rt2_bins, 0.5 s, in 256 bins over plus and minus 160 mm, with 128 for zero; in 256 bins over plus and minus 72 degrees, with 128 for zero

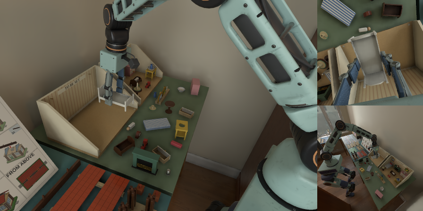R 618 40 132, 8 2 -100, -31 95 0, 58. Base. Camera 103 436 557, 50 -65 -58, -74 -66 10

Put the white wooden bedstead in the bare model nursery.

0 157 211 103 128 128 132 154 128 128 128
